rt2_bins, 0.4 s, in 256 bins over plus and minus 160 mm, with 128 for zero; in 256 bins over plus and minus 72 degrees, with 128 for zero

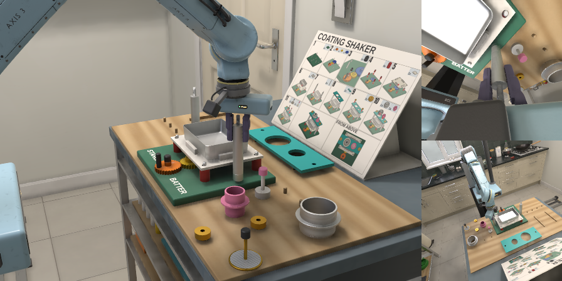R 611 -50 997, 0 0 -100, 77 -63 0, 20. Camera 201 -891 1367, 36 85 -38, 92 -40 -2

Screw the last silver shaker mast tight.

0 134 131 128 129 127 40 255
